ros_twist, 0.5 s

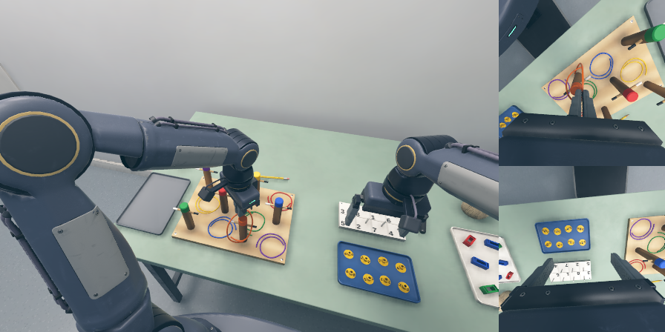R 399 -198 1009, 0 0 -100, 0 100 0, 110. L 393 131 958, 0 0 -100, 67 74 0, 2. Base. Head 14 46. Camera 50 19 1505, 67 17 -72, 24 -97 0

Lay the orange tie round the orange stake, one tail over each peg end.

right_twist: {linear: {x: 0.000, y: 0.000, z: 0.000}, angular: {x: 0.00, y: 0.00, z: 0.00}}
right_gripper: {position: 0.110}
left_twist: {linear: {x: 0.068, y: -0.015, z: -0.044}, angular: {x: -0.01, y: 0.00, z: -0.54}}
left_gripper: {position: 0.000}
cmd_vel: {linear: {x: 0.000, y: 0.000}, angular: {z: 0.000}}
head: {pan: 0.00, tilt: 0.00}
